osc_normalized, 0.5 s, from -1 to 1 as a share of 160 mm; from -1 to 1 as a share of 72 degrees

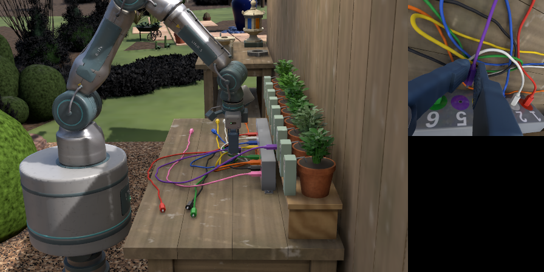R 521 -30 52, 2 22 -97, 6 97 23, 12. Base. Camera 425 -1588 610, 0 95 -31, 100 -1 -3

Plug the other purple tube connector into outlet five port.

[0.225, -0.026, -0.049, 0.000, 0.000, 0.000, 1.00, 0.000, 0.000, 0.000]
